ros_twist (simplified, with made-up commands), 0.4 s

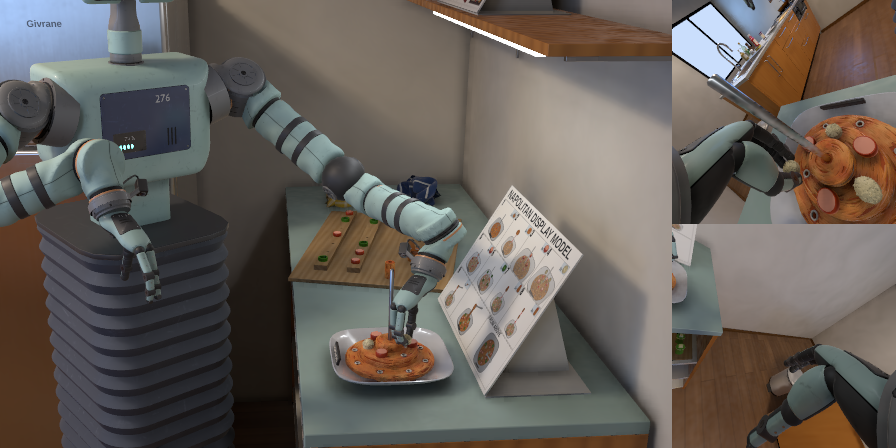R 420 -204 250, 0 0 -100, 100 0 0, 81, tips 13 -10 103, 18 89 104, 3 90 105. L 568 232 82, 0 0 -100, -25 97 0, 15, tips 12 -24 105, 17 -51 106, 3 -52 105. Base. Camera 1537 -735 752, -73 61 -32, 64 77 0

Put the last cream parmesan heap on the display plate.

right_twist: {linear: {x: 0.000, y: 0.000, z: 0.000}, angular: {x: 0.00, y: 0.00, z: 0.00}}
right_gripper: {position: 0.081}
right_thumb: {thumb_x: 0.000, thumb_y: 0.000, thumb_z: 0.000}
right_index: {index_x: 0.000, index_y: 0.000, index_z: 0.000}
right_middle: {middle_x: 0.000, middle_y: 0.000, middle_z: 0.000}
left_twist: {linear: {x: -0.004, y: 0.001, z: 0.001}, angular: {x: 0.00, y: 0.00, z: 0.00}}
left_gripper: {position: 0.000}
left_thumb: {thumb_x: 0.000, thumb_y: 0.000, thumb_z: 0.000}
left_index: {index_x: 0.000, index_y: 0.000, index_z: 0.000}
left_middle: {middle_x: 0.000, middle_y: 0.000, middle_z: 0.000}
cmd_vel: {linear: {x: 0.000, y: 0.000}, angular: {z: 0.000}}
